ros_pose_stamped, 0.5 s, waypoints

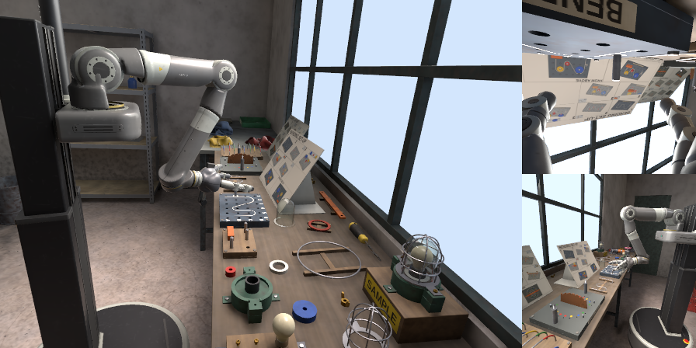R 519 106 92, 94 26 -23, -27 96 -1, 143, tips 0 -85 177, 30 125 157, 0 82 179, -30 124 157. Base. Camera 149 -1012 531, 37 87 -32, 93 -37 6
pose: {position: {x: 0.5187, y: 0.1058, z: 0.0924}, orientation: {x: -0.108, y: 0.777, z: 0.082, w: 0.615}}
gripper: {position: 0.1431}
thumb: {thumb_x: 0.0000, thumb_y: -0.0846, thumb_z: 0.1766}
index: {index_x: 0.0303, index_y: 0.1245, index_z: 0.1569}
middle: {middle_x: 0.0000, middle_y: 0.0818, middle_z: 0.1788}
ring: {ring_x: -0.0303, ring_y: 0.1243, ring_z: 0.1574}
base: {forward: 0.0000, left: 0.0000, turn_left: 0.000}

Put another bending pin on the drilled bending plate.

pose: {position: {x: 0.5252, y: 0.0282, z: 0.0990}, orientation: {x: -0.125, y: 0.852, z: -0.017, w: 0.508}}
gripper: {position: 0.1090}
thumb: {thumb_x: 0.0000, thumb_y: -0.0703, thumb_z: 0.1760}
index: {index_x: 0.0303, index_y: 0.1241, index_z: 0.1574}
middle: {middle_x: 0.0000, middle_y: 0.0596, middle_z: 0.1780}
ring: {ring_x: -0.0303, ring_y: 0.1246, ring_z: 0.1573}
